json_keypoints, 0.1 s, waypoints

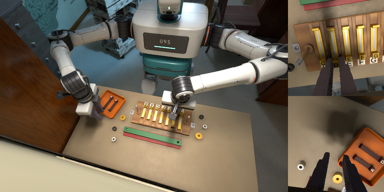R 489 -242 89, 0 1 -100, -98 -19 0, 30. L 378 105 57, -15 0 -99, -1 -100 0, 14. Base. Camera 704 79 715, -49 -19 -85, -25 97 -7
{"right": {"points": [489.4, -242.2, 208.5, 513.6, -236.7, 88.5, 465.0, -246.4, 88.5]}, "left": {"points": [396.1, 104.1, 176.0, 377.9, 87.8, 57.3, 378.2, 121.5, 57.4]}, "base": [0.0, 0.0, 0.000]}

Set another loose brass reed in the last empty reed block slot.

{"right": {"points": [489.3, -242.2, 208.1, 513.4, -236.7, 88.1, 464.8, -246.4, 88.1]}, "left": {"points": [396.2, 104.0, 168.3, 378.1, 94.6, 49.7, 378.3, 114.6, 49.7]}, "base": [0.5, -0.1, 0.000]}
